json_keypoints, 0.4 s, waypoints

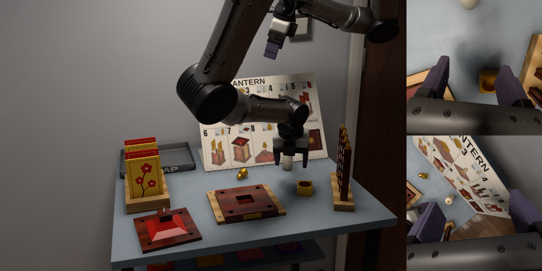R 364 -240 369, 34 -3 -94, 32 -94 14, 94. L 207 -76 84, 12 -29 -95, -93 -37 0, 68. Base. Camera -301 895 593, 61 -70 -36, -77 -64 -6
{"right": {"points": [323.3, -237.0, 481.9, 346.2, -186.8, 361.0, 382.5, -293.7, 377.3]}, "left": {"points": [193.1, -41.2, 198.0, 166.4, -92.2, 84.0, 247.8, -60.0, 84.2]}, "base": [0.0, 0.0, 0.000]}

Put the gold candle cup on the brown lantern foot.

{"right": {"points": [322.7, -236.6, 481.6, 345.5, -186.5, 360.7, 381.8, -293.3, 377.0]}, "left": {"points": [136.9, -22.8, 197.9, 115.5, -75.2, 83.3, 192.9, -34.2, 83.6]}, "base": [-0.1, -0.1, 0.000]}
